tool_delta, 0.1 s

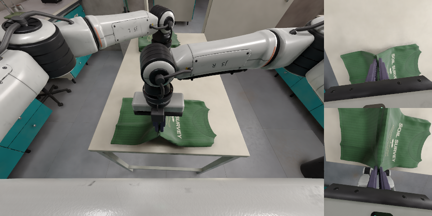R -9 392 188, 0 100 -1, 100 0 -4, 8. L -2 394 415, 0 100 0, 100 0 -4, 8. Base. Head 0 55. Camera 1345, 0 82 57, 100 0 0

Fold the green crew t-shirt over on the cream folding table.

R500497479500500500499 L500497478500500500499 B500500500
